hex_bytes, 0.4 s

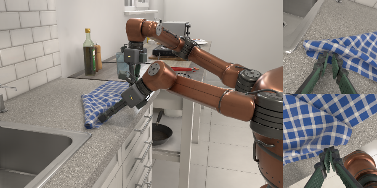R -33 347 1117, -5 100 -2, 55 4 83, 3. L -133 381 896, -74 64 20, 27 0 96, 15. Camera 555, 0 31 95, 100 0 0

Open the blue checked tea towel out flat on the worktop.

9DD64C42C92291B845F637B08067AE800800800E49
